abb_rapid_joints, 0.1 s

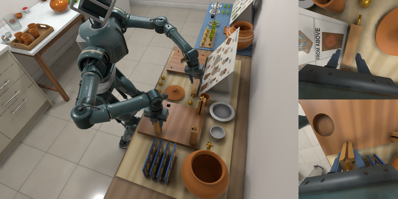R joints 106 84 -110 112 -90 86 131, 374 -415 123, 1 0 -100, 97 -23 1, 32. L joints 88 -4 -103 50 -93 68 -47, 592 -54 67, 22 -6 -97, -94 24 -23, 47. Torso joints 388. Base. Camera 468 -919 955, -14 62 -78, 99 11 -9
T_ROB_R: MoveAbsJ [106.3,84.5,-109.6,112.5,-90.2,86.0,131.3], vmax, fine, tool0;
T_ROB_R: g_MoveTo 31.8;
T_ROB_L: MoveAbsJ [87.6,-4.3,-103.0,50.3,-92.5,68.5,-47.4], vmax, fine, tool0;
T_ROB_L: g_MoveTo 46.8;
Set_torso [388.0];
Set_base [0.0,0.0,0.0];

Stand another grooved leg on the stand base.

T_ROB_R: MoveAbsJ [106.3,84.4,-109.6,112.4,-89.9,86.2,131.3], vmax, fine, tool0;
T_ROB_R: g_MoveTo 0.0;
T_ROB_L: MoveAbsJ [85.3,-5.0,-103.9,48.7,-93.6,66.4,-47.7], vmax, fine, tool0;
Set_base [-0.1,-0.2,0.0];
